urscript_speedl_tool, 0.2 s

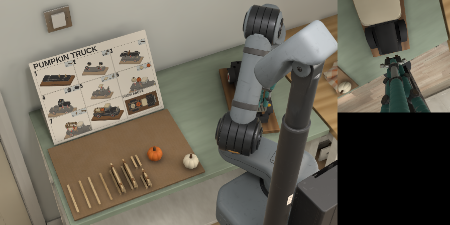R 277 1363 1307, 0 100 0, 81 0 59, 14. Base. Camera 1519, -2 73 68, 100 2 0

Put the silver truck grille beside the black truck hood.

speedl(in_tool([-0.001, 0.000, 0.054, 0.00, 0.00, 0.03]), a=5)
rq_move(255)
set_base([0.000, 0.000, 0.00])
